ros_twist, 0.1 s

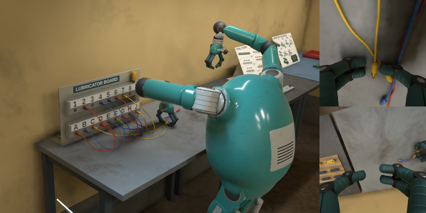R 452 -278 302, 5 0 -100, 1 100 0, 24, tips 0 -21 129, 12 20 130, -12 20 130. L 499 21 1, 3 -14 -99, 97 25 0, 23, tips 0 20 128, 12 -20 130, -12 -20 131. Base. Camera -936 1337 861, 70 -61 -36, -64 -76 5

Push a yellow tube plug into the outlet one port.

right_twist: {linear: {x: 0.000, y: 0.000, z: 0.000}, angular: {x: 0.00, y: 0.00, z: 0.00}}
right_gripper: {position: 0.024}
right_thumb: {thumb_x: 0.000, thumb_y: 0.000, thumb_z: 0.000}
right_index: {index_x: 0.000, index_y: 0.000, index_z: 0.000}
right_middle: {middle_x: 0.000, middle_y: 0.000, middle_z: 0.000}
left_twist: {linear: {x: 0.000, y: 0.000, z: 0.000}, angular: {x: 0.00, y: 0.00, z: 0.00}}
left_gripper: {position: 0.025}
left_thumb: {thumb_x: 0.000, thumb_y: 0.009, thumb_z: 0.003}
left_index: {index_x: 0.000, index_y: 0.000, index_z: 0.000}
left_middle: {middle_x: 0.000, middle_y: 0.000, middle_z: 0.000}
cmd_vel: {linear: {x: 0.000, y: 0.000}, angular: {z: 0.00}}
